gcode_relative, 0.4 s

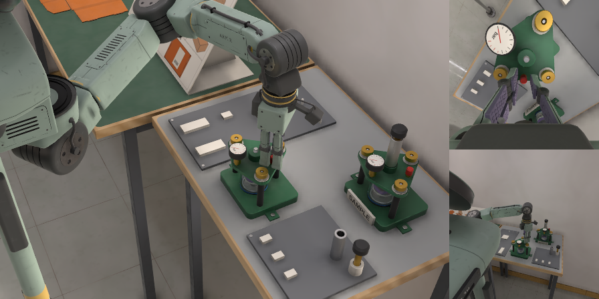R 613 -195 121, 0 0 -100, 79 61 0, 23. Base. Camera 64 -927 1005, 37 62 -69, 86 -50 1

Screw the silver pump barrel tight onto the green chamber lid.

G91 G1 X6.2 Y-41.3 Z16.6 A0.0 B0.0 C-0.9 S34.6
